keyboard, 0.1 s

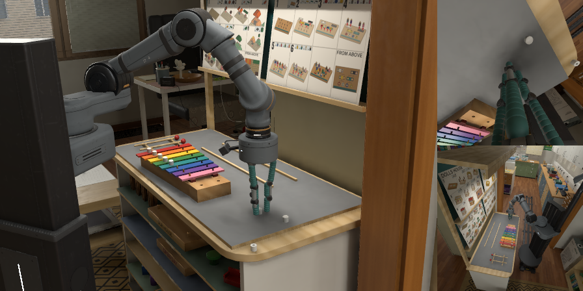R 84 557 1181, 0 100 0, 49 0 -87, 24. Base. Camera 586, -1 31 95, 100 4 0

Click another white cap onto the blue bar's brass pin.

> f1
